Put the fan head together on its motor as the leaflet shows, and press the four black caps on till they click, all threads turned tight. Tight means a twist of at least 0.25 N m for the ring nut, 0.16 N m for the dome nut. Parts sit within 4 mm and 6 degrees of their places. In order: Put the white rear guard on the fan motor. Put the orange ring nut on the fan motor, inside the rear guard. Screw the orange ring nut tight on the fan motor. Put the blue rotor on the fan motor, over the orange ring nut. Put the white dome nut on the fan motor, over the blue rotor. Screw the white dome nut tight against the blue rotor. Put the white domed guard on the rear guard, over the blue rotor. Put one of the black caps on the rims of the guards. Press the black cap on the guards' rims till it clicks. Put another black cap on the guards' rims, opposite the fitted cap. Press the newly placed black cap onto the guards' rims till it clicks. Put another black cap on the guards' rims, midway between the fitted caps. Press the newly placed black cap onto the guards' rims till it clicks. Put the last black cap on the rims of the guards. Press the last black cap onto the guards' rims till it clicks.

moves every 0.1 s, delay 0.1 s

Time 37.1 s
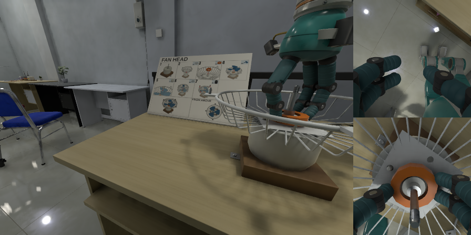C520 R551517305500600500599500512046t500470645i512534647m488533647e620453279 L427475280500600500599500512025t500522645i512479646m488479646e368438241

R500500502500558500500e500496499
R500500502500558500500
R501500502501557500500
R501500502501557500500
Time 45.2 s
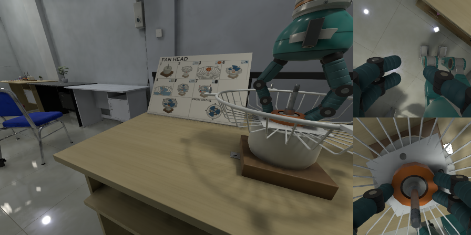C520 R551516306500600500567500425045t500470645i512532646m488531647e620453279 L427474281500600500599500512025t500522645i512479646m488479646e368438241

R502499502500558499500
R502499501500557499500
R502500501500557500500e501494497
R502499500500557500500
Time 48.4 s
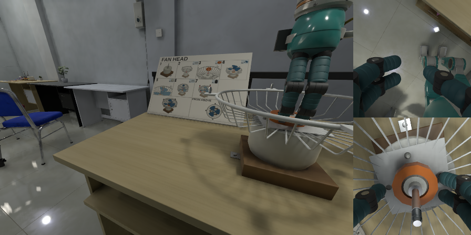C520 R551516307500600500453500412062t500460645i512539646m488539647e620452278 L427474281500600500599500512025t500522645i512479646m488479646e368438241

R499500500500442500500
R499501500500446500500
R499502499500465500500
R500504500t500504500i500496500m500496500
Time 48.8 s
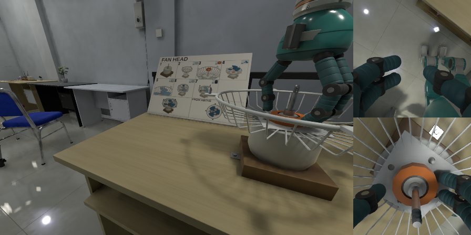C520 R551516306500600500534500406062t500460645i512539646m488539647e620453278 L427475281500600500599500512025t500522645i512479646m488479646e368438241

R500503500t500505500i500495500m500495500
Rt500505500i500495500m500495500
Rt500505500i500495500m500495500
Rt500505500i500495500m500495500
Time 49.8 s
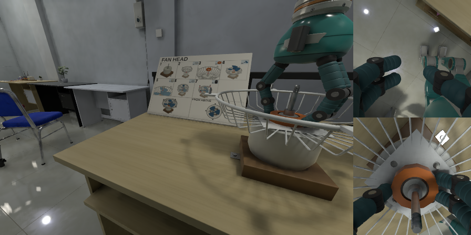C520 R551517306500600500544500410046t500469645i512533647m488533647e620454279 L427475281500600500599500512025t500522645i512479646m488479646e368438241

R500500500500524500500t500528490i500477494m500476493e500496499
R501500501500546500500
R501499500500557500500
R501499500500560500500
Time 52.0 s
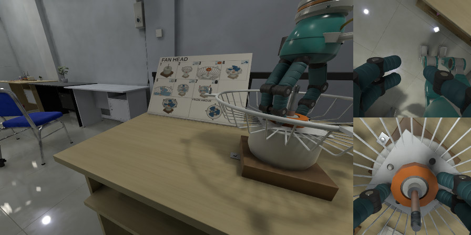C520 R552517306500600500404500472055t500465645i512537647m488536647e620452277 L427475280500600500599500512025t500522645i512479646m488479646e368439241

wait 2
R500492499i500499500
R500482500500499500500
R502467502499492500500t500499500
R505454504498483499500t500501501i500497500m500497500
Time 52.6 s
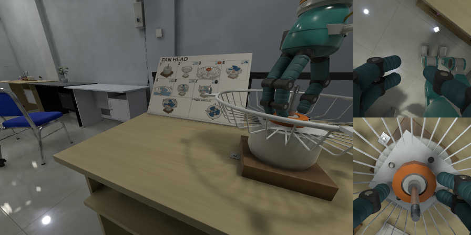C520 R552514306500600500404500471055t500465645i512537647m488536647e620451277 L427475280500600500599500512025t500522645i512479646m488479646e368439241

R512449510498475499500t500504500
R522452518498469499500t500501500
R534462525497467499500
R543474528497466499500e505495490
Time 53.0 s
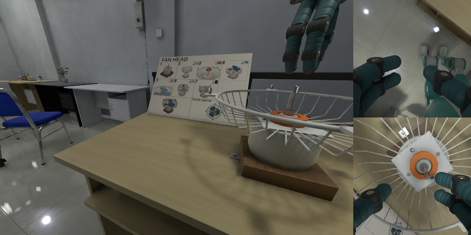C520 R557493310501600498419500441050t500467645i512534647m488534647e621446275 L427475280500600500599500512025t500522645i512479646m488479646e368439241

R548488529498467498500e506496489
R552498529499466498500
R554506527499466498500
R554512524499466497500
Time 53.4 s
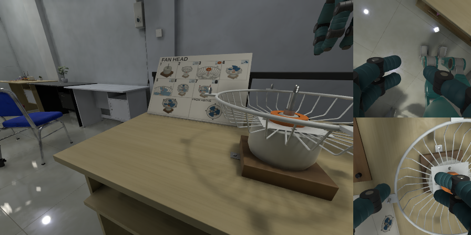C520 R577486322504600496457498410051t500466645i512534647m488534647e623444271 L427475281500600500599500512025t500522645i512479646m488479646e368438241

R554516521499467497500
R554519519500466497500
R554521517500466497500
R554523515500466497500
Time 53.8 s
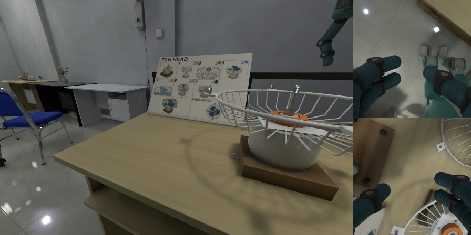C520 R601492332509600497505497400051t500466645i512534647m488534647e626446266 L427475280500600500599500512025t500522645i512479646m488479646e368439241

R553525512501466497500
R553527510501466497500
R553528508501466497500
R552530506502466497500
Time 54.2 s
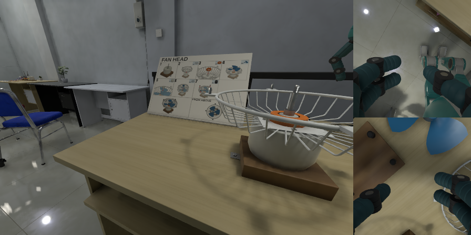C520 R624503337513599503552496415051t500466645i512534647m488534647e628448262 L427475280500600500599500512025t500522645i512479646m488479646e368439241

R551531503502466498500
R549532501502467498500
R545535500502468498500
R538535498502471498500
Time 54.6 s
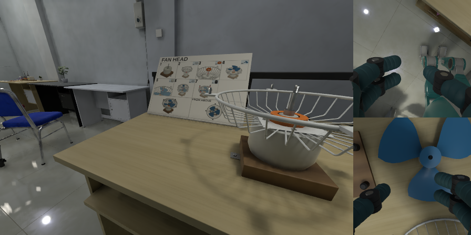C520 R646516339512599511586495449051t500466645i512534647m488534647e630450259 L427475280500600500599500512025t500522645i512479646m488479646e368439241

R522529498502482499500
R508521499501493499500
R500511500
R499504500500499500500
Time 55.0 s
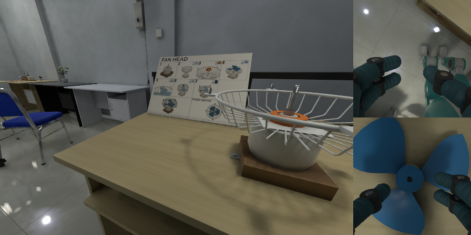C520 R657528339510598517597494475051t500466645i512534647m488534647e630453260 L427475280500600500599500512025t500522645i512479646m488479646e368438241

hold
hold
R499505501
R498510502500501500500
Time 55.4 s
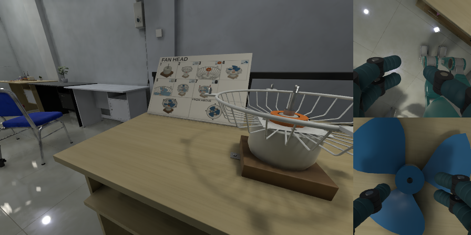C520 R657530339510598517597494476051t500466645i512534647m488534647e631454260 L427475280500600500599500512025t500522645i512479646m488479646e368439241

R498516502e498504505
R499518501e498503505
R499515501
R500510500
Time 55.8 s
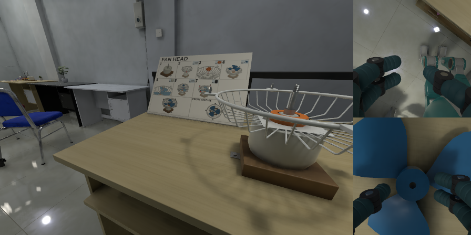C520 R656535340510598517597494475051t500466645i512534647m488534647e630455262 L427474281500600500599500512025t500522645i512479646m488479646e368438241

R500506500
hold
R500500500
Rt500504500i500496500m500496500
Ri500495500m500495500
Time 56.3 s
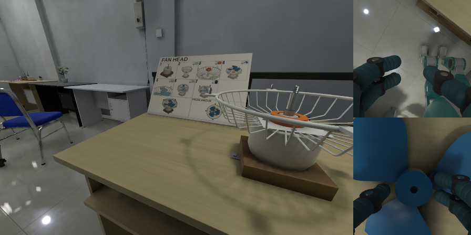C520 R656538340510598517597494475051t500466645i512534647m488534647e630457263 L427475280500600500599500512025t500522645i512479646m488479646e368439241

Rt500505500i500495500m500495500
Rt500505500i500495500m500495500
Rt500505500i500495500m500495500
Rt500499500i500495500m500495500
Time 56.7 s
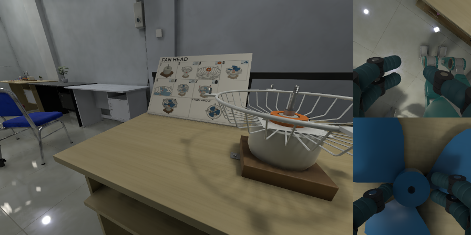C520 R656538340510598517597494475042t500470645i512530647m488529647e630457263 L427475280500600500599500512025t500522645i512479646m488479646e368439241

Rt500498500i500494500m500495500
R500501500i500494500m500500499
Ri500494500m500501500
Ri500494500
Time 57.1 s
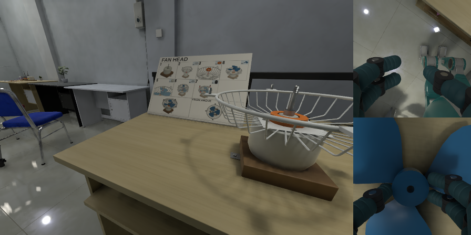C520 R656538340510598517597494475039t500469645i512526647m488524647e630456263 L427475280500600500599500512025t500522645i512479646m488479646e368439241

Ri500493499
Ri500493499
Ri500493499
Rt500501500i500493499
Rt500502500i500497499m500498500
Rt500508498i500493497m500494498
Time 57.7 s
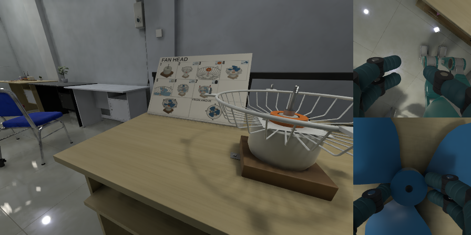C520 R657538340511598517597494475040t500468646i512523648m488526647e630456263 L427475280500600500599500512025t500522645i512479646m488479646e368439241

Rt500513497i500490497m500490498
Rt500514496i500488496m500491497
Rt500513497i500487496m500492498
hold
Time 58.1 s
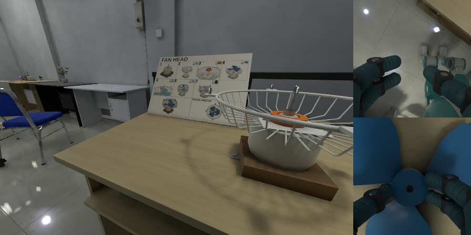C520 R657538340511598517597494475035t500470645i512522647m488522646e630456263 L427475280500600500599500512025t500522645i512479646m488479646e368439241

hold
R500496500
R500489500
R498476500500496500500t500510497i500490497m500493498
R494467498500492500500t500508499i500496500
R484461494501486500500t500509498
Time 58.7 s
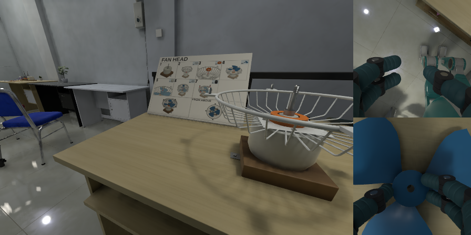C520 R656533339510598517597494477033t500471645i512518646m488523646e630454261 L427475280500600500599500512025t500522645i512479646m488479646e368439241

R473461489500481500500t500510498i500495499m500491497
R464464486500479500500t500511497i500494498m500490497
R461469485500479500500t500512497i500493498m500489497
R458473484500479500500t500513496i500492497m500487496
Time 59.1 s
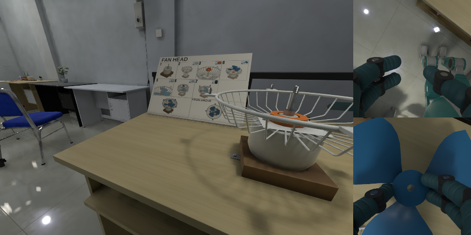C520 R645517335506598520600493502033t500471645i512518646m488523646e632446252 L427475280500600500599500512025t500522645i512479646m488479646e368439241

R456475483500479500500
R456478482500479500500
R455479482500479500500e501495482
R454481482500479501500
